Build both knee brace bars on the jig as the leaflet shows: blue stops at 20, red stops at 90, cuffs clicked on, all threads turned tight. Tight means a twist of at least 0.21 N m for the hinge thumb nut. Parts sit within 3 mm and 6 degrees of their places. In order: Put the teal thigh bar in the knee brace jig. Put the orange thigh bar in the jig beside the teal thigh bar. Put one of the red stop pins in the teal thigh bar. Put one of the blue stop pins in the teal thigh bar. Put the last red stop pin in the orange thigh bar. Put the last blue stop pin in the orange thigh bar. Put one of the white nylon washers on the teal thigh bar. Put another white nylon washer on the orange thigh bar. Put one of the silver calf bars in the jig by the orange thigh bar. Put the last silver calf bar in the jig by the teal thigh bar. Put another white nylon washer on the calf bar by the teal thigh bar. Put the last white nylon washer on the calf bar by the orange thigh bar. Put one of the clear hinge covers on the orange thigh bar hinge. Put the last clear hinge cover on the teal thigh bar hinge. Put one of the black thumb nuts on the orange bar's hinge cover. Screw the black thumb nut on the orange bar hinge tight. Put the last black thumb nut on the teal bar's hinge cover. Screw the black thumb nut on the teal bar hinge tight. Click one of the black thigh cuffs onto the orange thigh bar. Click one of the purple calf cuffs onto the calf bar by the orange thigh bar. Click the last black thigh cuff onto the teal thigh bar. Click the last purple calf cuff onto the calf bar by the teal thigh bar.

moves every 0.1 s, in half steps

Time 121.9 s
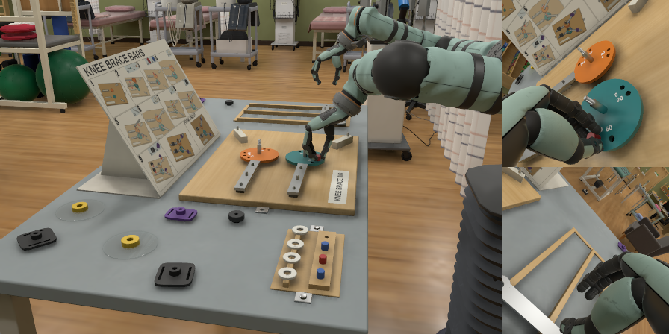C522 R561575620500600500402500522034t512516604i518562605m503563605e652555631 L542595513500600500599500513004t513469604i520454605m505451605e564533442

hold
hold
hold
Lt500497499i500501499m500502499
Lt500501500i500499500m500499500
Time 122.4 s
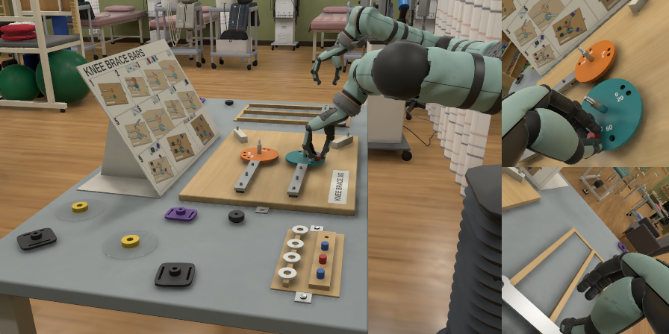C522 R561575620500600500402500522034t512516604i518562605m503563605e652555631 L542594512500600500599500513005t513469604i520453605m505451605e564533442

Li500499500
Lt500502500i500498500m500498500
Lt500502500i500498500m500498500
Lt500504500i500496500m500496500
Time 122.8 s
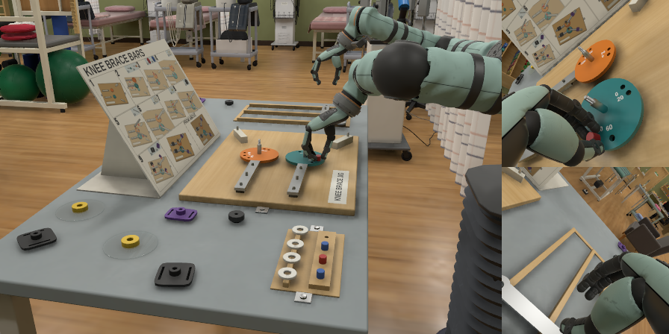C522 R561575620500600500402500522034t512516604i518562605m503563605e652555631 L542595512500600500599500513009t512472605i520451605m505448605e564533442

Lt500506500i500492500m500494500
Lm500496500
Li500496500
Lm501500500
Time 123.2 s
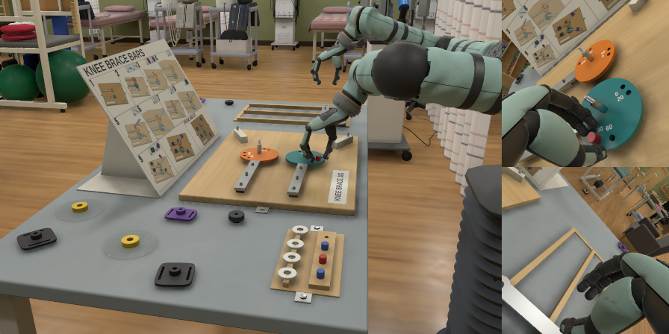C522 R561575620500600500402500522034t512516604i518562605m503563605e652555631 L542595512500600500599500513020t512477605i520444605m505444605e564533442

L502480499
L502454499
L501436490
L501430480500502500500t500501500i500499500m500499500
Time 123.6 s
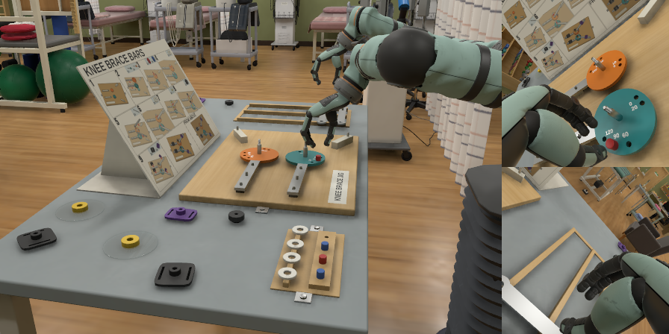C522 R561575620500600500402500522034t512516604i518562605m503563605e652555631 L542584511500600500599500513020t512477605i520445605m506444605e565528441

L497446456500504500500t500502500i500498500m500498500
L494470428500508500500
L491486409500510500500
L492496398500510500500
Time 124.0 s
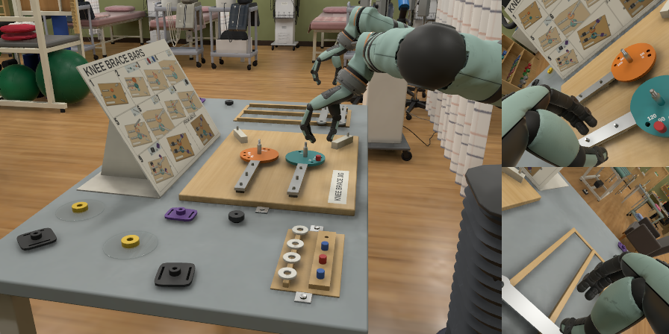C522 R561575620500600500402500522034t512516604i518562605m503563605e652555631 L541579498499600500600501507023t512479605i520443605m506442605e568525424

L493498395501512498500
L492498392499512498500
L491498394498512499500
L491496394500512500500
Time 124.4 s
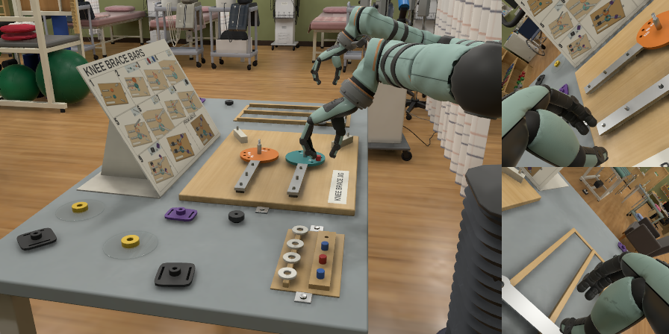C522 R561575620500600500402500522034t512516604i518562605m503563605e653555631 L539579471500600500600500497024t512479605i520443605m506442605e579528400

L491498394500510500500
L493498395498510499500
L493496395498512499500
L491498394500512500500
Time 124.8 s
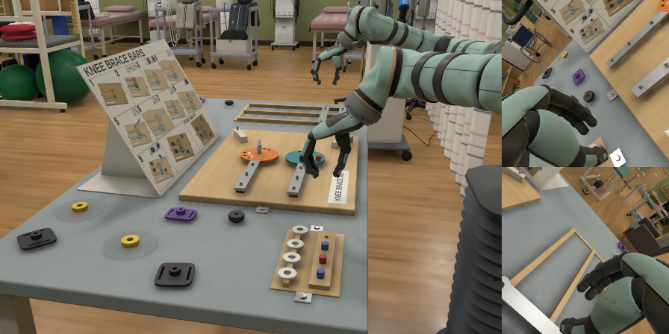C522 R561575619500600500402500522034t512516604i518562605m503563605e652555631 L537579451500600500599500489024t512479605i520443605m506442605e597529382

L491500394500512500500
L493502397500512500500
L494518414500508500500
L496540437498506499500
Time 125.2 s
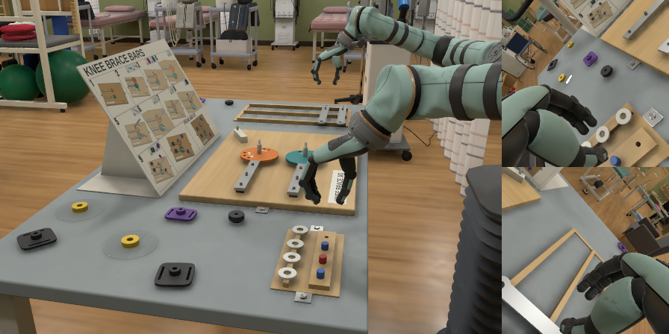C522 R561575619500600500402500522034t512516604i518562605m503563605e652555631 L535583427500600501598500480024t512479605i520443605m506442605e613526374

L498550462498504499500
L500548484500502500500
L501530496
L502510501
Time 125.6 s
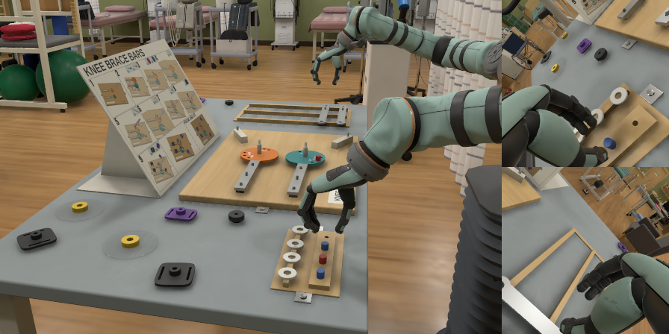C522 R561575619500600500402500522034t512516604i518562605m503563605e652555631 L534592424500600501598500479024t512479605i520443605m506442605e614527374

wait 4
L502496501
hold
L502496501
hold
hold
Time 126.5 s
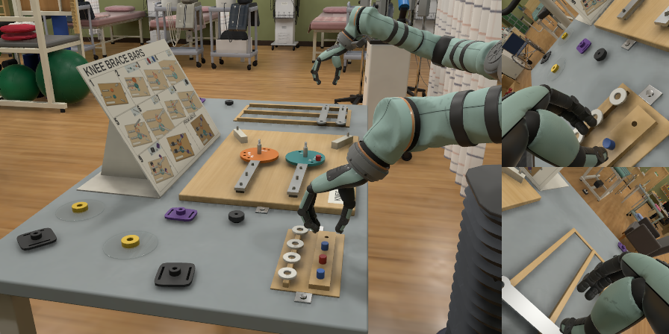C522 R561575619500600500402500522034t512516604i518562605m503563605e652555631 L534591424500600500598500479024t512479605i520443605m506442605e613527374

L500514500
L501530498
L501532498
L502526499
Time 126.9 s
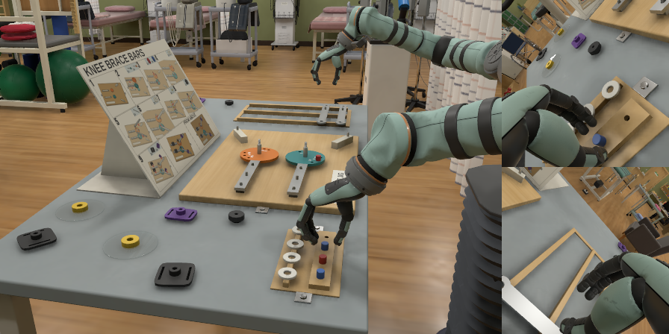C522 R561575619500600500402500522034t512516604i518562605m503563605e652555631 L534598424500600500598500479024t512479605i520443605m506442605e612529374

L502512499
L502502501
L502498501
Lt500496500i500502500m500502500
Lt500494500i500505500m500504500
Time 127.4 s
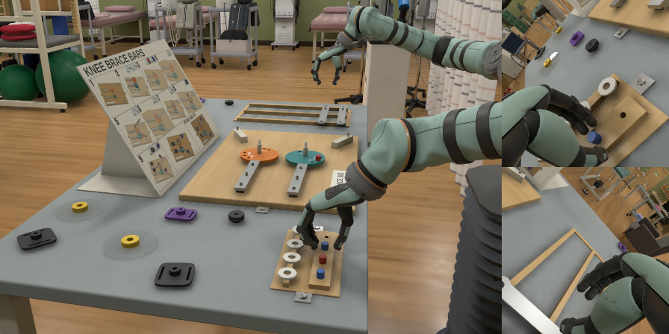C522 R561575619500600500402500522034t512516604i518562605m503563605e652555631 L534599424500600500598500479023t512478605i520443605m506442605e611529374

Lm500504500
Lt500495500i500505500m500504500
Lt500495500i500505500m500504500
Li500505500m500504500
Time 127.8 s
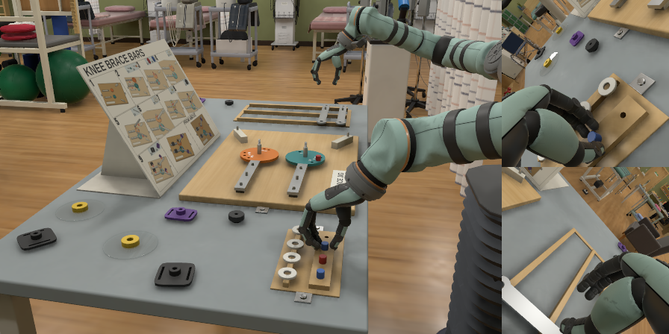C522 R561575619500600500402500522034t512516604i518562605m503563605e652555631 L534599424500600500598500479011t512472605i520449605m506447605e611529374

Lt500495500i500505500m500504500
Lt500495500i500505500m500505500
Lt501500500i500501500m500503500
Lt501495498i499502499m500501499
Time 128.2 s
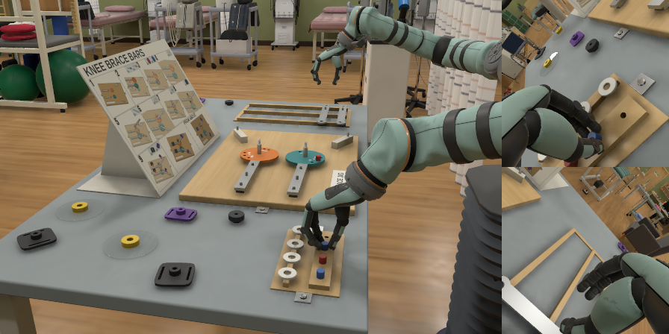C522 R561575619500600500402500522034t512516604i518562605m503563605e652555631 L534599424500600500598500479006t512470605i521453606m506451606e611529374

L502494499t501492497i499503498m499502498
L502474501
L501448504t500492498i499505499m499504499
L504428518m500504499
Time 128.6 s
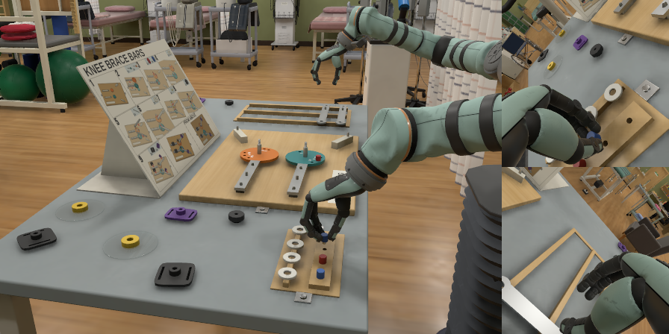C522 R561575619500600500402500522034t512516604i518562605m503563605e652555631 L534593424500600500598500479005t512469604i521453605m505450605e613528374

L503420534
L503434559t501493498
L503454582
L504476594
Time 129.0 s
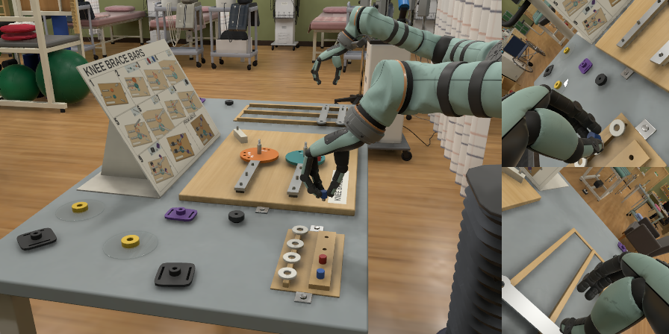C522 R561575619500600500403500522034t512516604i518562605m503563605e652555631 L534580437500600500598500479004t512469605i520453606m505450605e607528376

L504490600e422510543
L504496602
L506496603
L506496601
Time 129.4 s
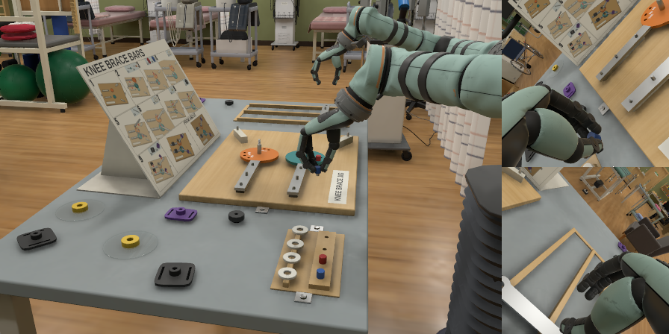C522 R561575619500600500403500522034t512516604i518562605m503563605e652555631 L535579460500600500598500479004t512469605i520453606m505450605e590530387

L504496600
L504498602
L506498601
L506498601
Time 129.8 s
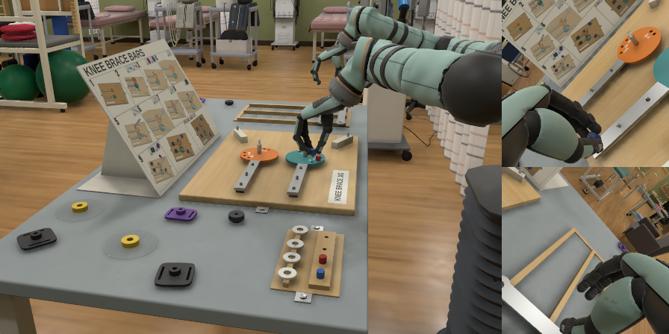C522 R561575620500600500403500522034t512516604i518562605m503563605e652555631 L535579483500600500598500479004t512469605i520453606m505450605e575531404

L506496601e454498593
L504496600e463494598
L505498599
L507496599
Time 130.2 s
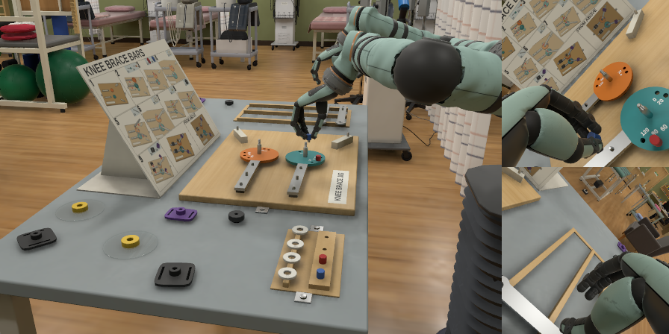C522 R561575620500600500403500522034t512516604i518562605m503563605e652555631 L536579506500600500598500479004t512469605i520453606m505450605e567530426

L505500597
L502506583
L501518565
L502528538
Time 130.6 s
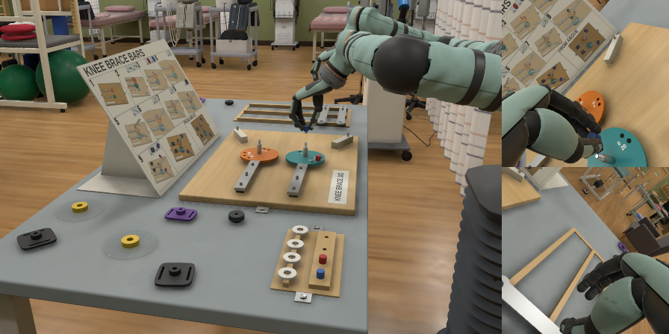C522 R561575620500600500403500522034t512516604i518562605m503563605e652555631 L536581525500600500598499479004t512469605i520453606m505450605e565532445

L502532515
L501520502
hold
L501498496
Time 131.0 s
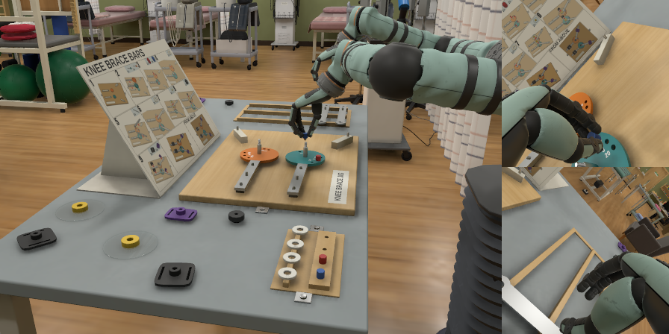C522 R561575620500600500402500522034t512516604i518562605m503563605e652555631 L536586527500600500598500479004t512469605i520453606m505450605e564535447

hold
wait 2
L503498495
hold
L501496496
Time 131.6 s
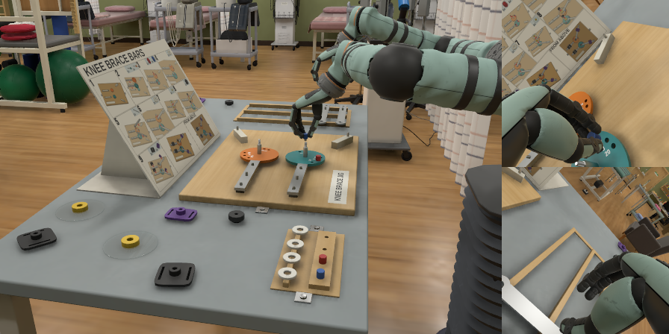C522 R561575620500600500402500522034t512516604i518562605m503563605e652555631 L536586527500600500598500479004t512469605i520453606m505450605e564535447

hold
hold
L502514499
L502528499
L502528499
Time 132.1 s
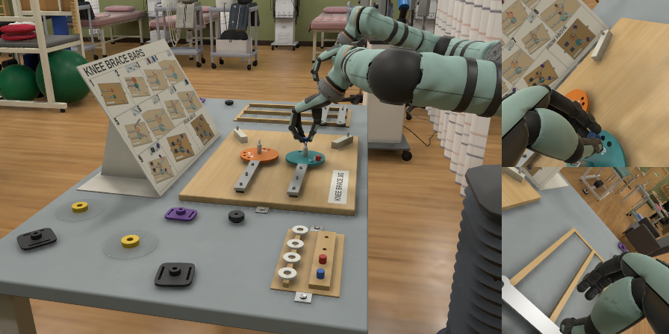C522 R561575620500600500402500522034t512516604i518562605m503563605e652555631 L536590527500600500598500479004t512469605i520453606m505450605e564537447

L502522499
L502516499
L503512497
L501506496
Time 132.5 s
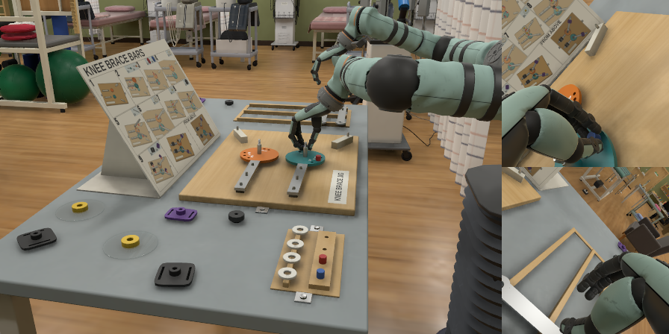C522 R561575620500600500402500522034t512516604i518562605m503563605e652555631 L537594527500600500598500479004t512469605i520453606m505450605e564539447

L501500498
hold
hold
Lt501495499i499503499m500503499
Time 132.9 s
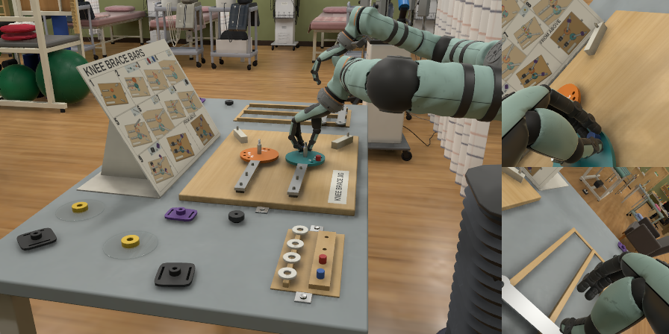C522 R561575620500600500402500522034t512516604i518562605m503563605e652555631 L536595527500600500598500479004t512469605i520454606m505450605e564540447

Lt500498500i500501500m500501500
Lt500501500i500499500m500499500
Lt500501500i500498500m500498500
Lt500502500i500498500m500498500
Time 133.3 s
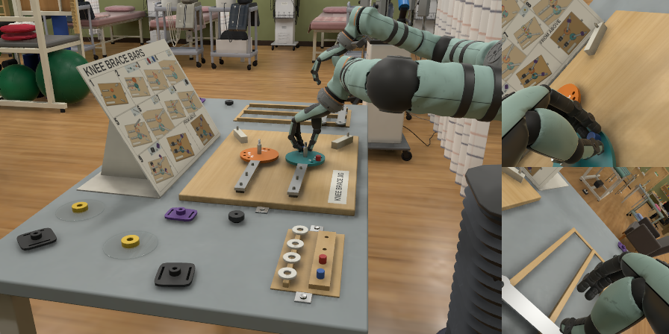C522 R561575620500600500402500522034t512516604i518562605m503563605e652555631 L536595527500600500598500479007t512471605i520452606m505449605e564540447

Lt500502500i500497500m500497500
Lt500506500i500493500m500494500
Li500493500
Lm500497500
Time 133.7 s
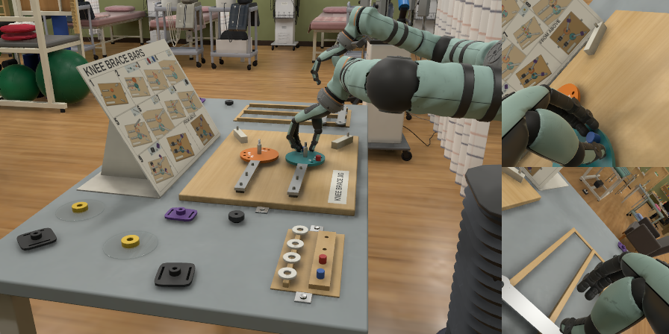C522 R561575620500600500402500522034t512516604i518562605m503563605e652555631 L536595527500600500598500479018t512475605i520446606m505444605e564540447

Lt501502500m500500499
Lm500501500
Lt501501499
L503492497
L503472497
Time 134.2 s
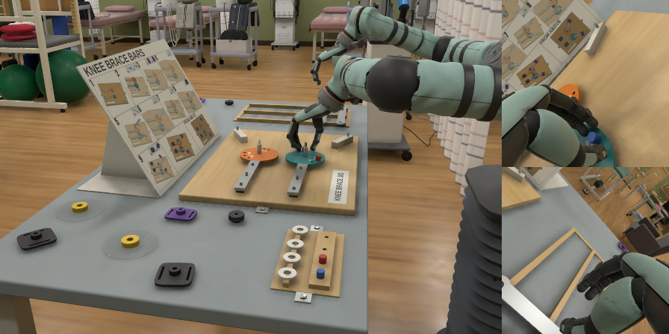C522 R561575620500600500402500522034t512516604i518562605m503563605e652555631 L537594527500600500598500479020t513477604i521444606m505444605e564540447

L501448496
L501434488
L501432473t500502501i499498500m500498500
L500452446
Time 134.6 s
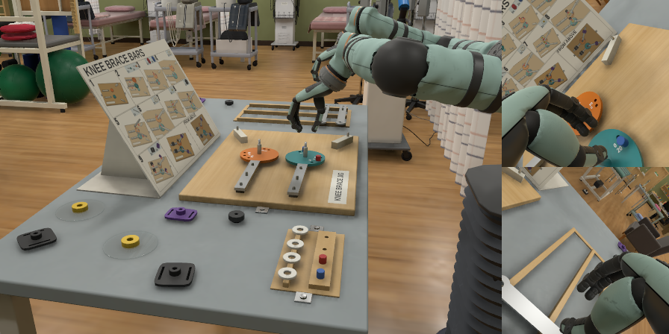C522 R561575620500600500402500522034t512516604i518562605m503563605e652555631 L536580523500600501598500479022t513478605i520443606m505444605e564532444

L498474421t500501500
L497490404498500499500
L497496396
L498498392
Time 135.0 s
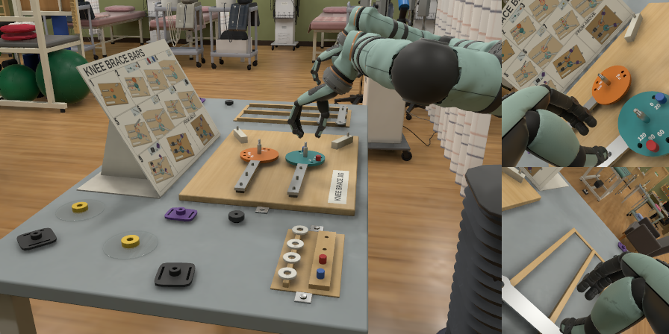C522 R561575620500600500402500522034t512516604i518562605m503563605e652555631 L535579502500600500598501479024t513478604i520442606m505442605e567530424

L496498391
L496498391
L496498391
L498498392
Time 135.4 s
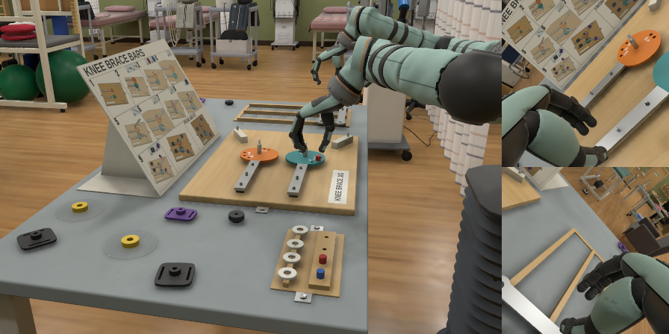C522 R561575620500600500402500522034t512516604i518562605m503563605e653555631 L534579478499600500598501478024t513479604i520442606m505442605e576531403

L498498392
L497498394
L495498393
L495496393
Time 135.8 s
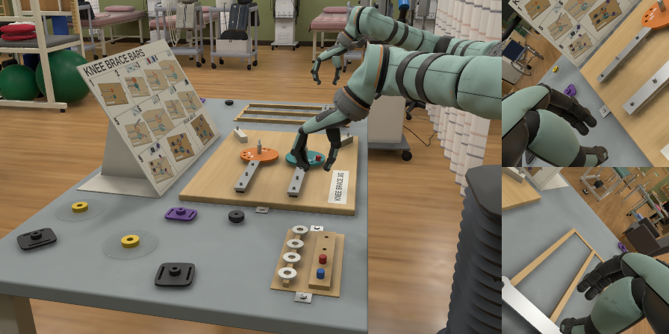C522 R561575619500600500402500522034t512516604i518562605m503563605e652555631 L533579454500600500598500478024t513479604i520442606m505442605e592530385

L497498394
L497498394
L497496394
L497498396
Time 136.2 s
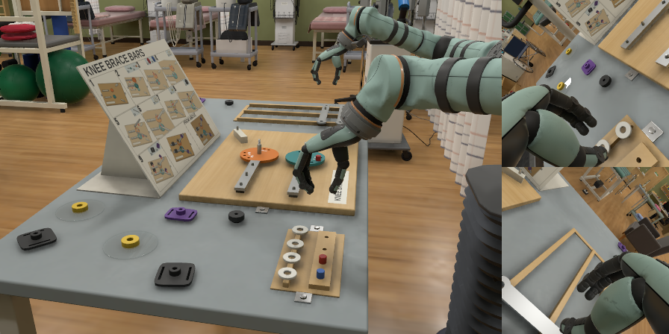C522 R561575619500600500402500522034t512516604i518562605m503563605e652555631 L533579430500600500598500479024t513479604i520442606m505442605e609527376

L498506400
L499526419
L499546442
L500550469
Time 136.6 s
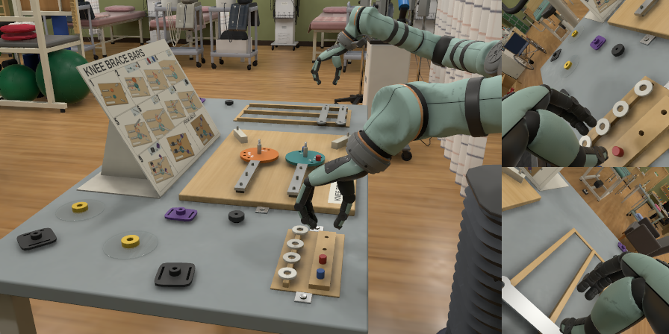C522 R561575619500600500402500522034t512516604i518562605m503563605e652555631 L532586414500600500598500479024t513479604i520442606m505442605e617525373

L501542490
L502522499
L504504499
hold
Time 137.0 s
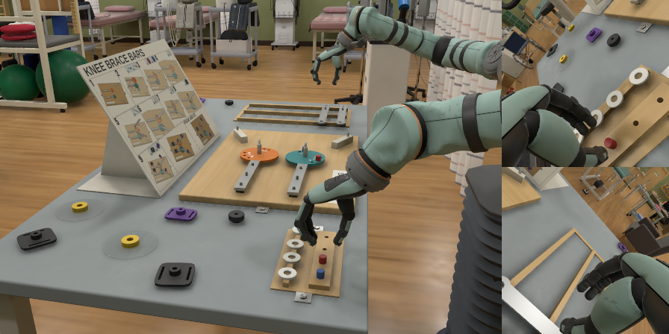C522 R561575619500600500402500522034t512516604i518562605m503563605e652555631 L532591414500600500598500479024t513479604i520442606m505442605e617526373

L502496501
hold
hold
L501498502
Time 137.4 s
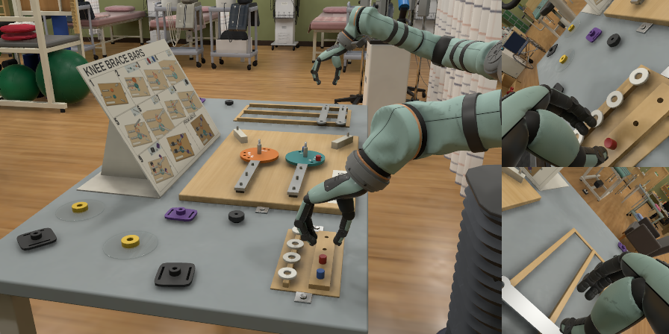C522 R561575619500600500402500522034t512516604i518562605m503563605e652555631 L532591414500600500598500479024t513479604i520442606m505442605e617526373

L501496504
L501496502
hold
hold
L503514497
